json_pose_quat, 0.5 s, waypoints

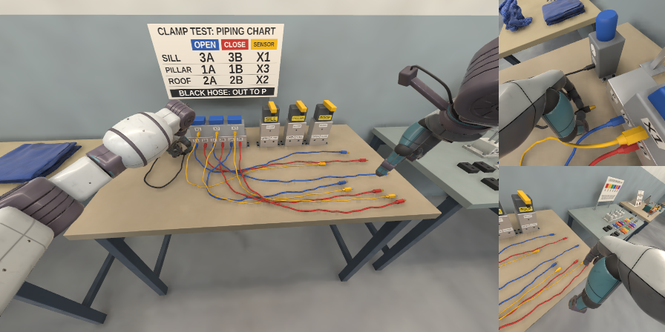R 540 -392 258, 14 17 -98, 50 -86 -7, 60, tips 22 3 153, 21 113 154, 9 54 92. L 930 259 32, 25 -27 -93, 3 -96 28, 0, tips 24 -41 134, 28 -69 136, 9 -55 80. Base. Head -4 40. Camera 227 -6 532, 76 -5 -64, -7 -100 0
{"right": {"position": [0.540, -0.392, 0.258], "rotation": [0.062, -0.961, -0.253, -0.091], "gripper": 0.060, "thumb": [0.022, 0.003, 0.153], "index": [0.021, 0.113, 0.154], "middle": [0.009, 0.054, 0.092]}, "left": {"position": [0.930, 0.259, 0.032], "rotation": [0.140, 0.982, 0.033, 0.125], "gripper": 0.000, "thumb": [0.024, -0.041, 0.134], "index": [0.028, -0.069, 0.136], "middle": [0.009, -0.055, 0.080]}, "base": [0.000, 0.000, 0.000], "head": [-0.070, 0.699]}

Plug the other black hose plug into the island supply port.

{"right": {"position": [0.540, -0.392, 0.257], "rotation": [0.063, -0.962, -0.248, -0.092], "gripper": 0.061, "thumb": [0.021, 0.003, 0.153]}, "left": {"position": [0.936, 0.259, 0.032], "rotation": [0.138, 0.982, 0.034, 0.127], "thumb": [0.024, -0.046, 0.132], "index": [0.028, -0.064, 0.134], "middle": [0.009, -0.055, 0.081]}}
